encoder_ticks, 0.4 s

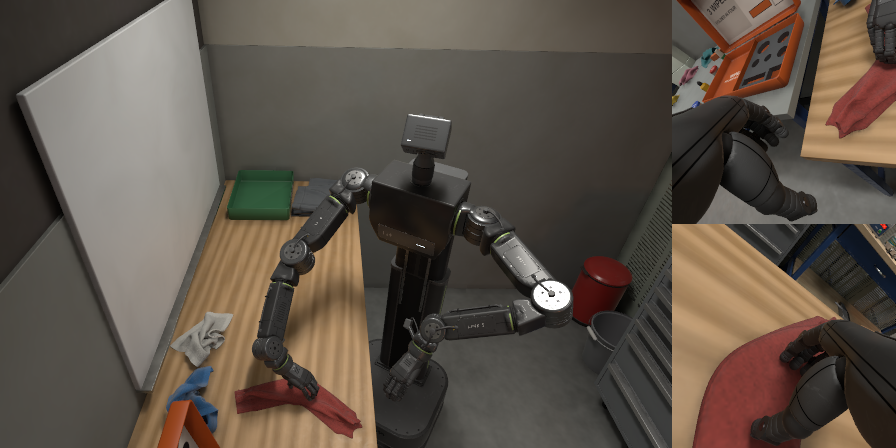R joints 61 17 -87 35 119 -67 -103, 551 -118 20, 0 0 -100, -28 96 0, 60, tips 12 3 104, 17 75 105, 3 76 105, -10 76 102, -23 74 92. L joints 87 54 -112 119 39 -49 69, 489 159 172, 0 -2 -100, -95 32 0, 59, tips 12 -3 104, 18 -76 105, 3 -75 105, -11 -76 102, -23 -74 92. Torso joints 818. Base. Camera 1221 365 1254, -70 -40 -59, -51 86 2
2739,2240,1056,2448,3398,1287,874,60,12,3,104,17,75,105,3,76,105,-10,76,102,-23,74,92,3039,2667,771,3407,2491,1490,2834,59,12,-3,104,18,-76,105,3,-75,105,-11,-76,102,-23,-74,92,818,0,0,2048

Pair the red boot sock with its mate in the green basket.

2736,2229,1059,2425,3399,1283,862,60,12,3,104,17,76,105,3,76,105,-10,76,102,-23,77,91,3039,2667,771,3407,2491,1491,2834,60,12,-3,104,18,-76,105,3,-76,105,-11,-76,102,-23,-77,91,818,0,0,2048
